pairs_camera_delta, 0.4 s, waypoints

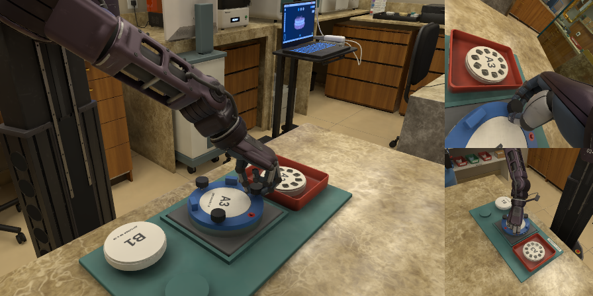R 62 74 656, -1 89 45, 100 -1 4, 16, tips 11 25 104, 19 54 105, 4 53 104, -8 34 52, -18 33 48. Base. Camera 427, 0 -89 -45

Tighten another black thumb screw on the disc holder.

position x=+0 y=-1 z=-1 rotation rx=-0.1 ry=+44.7 rz=+22.2 grip=-16 thumb thumb_x=+6 thumb_y=+23 thumb_z=-10 index index_x=-2 index_y=-13 index_z=-4 middle middle_x=+1 middle_y=-8 middle_z=-3 ring ring_x=+0 ring_y=+0 ring_z=-3 little little_x=+0 little_y=+1 little_z=-3 | base forward=+0 left=+0 turn_left=+0.0
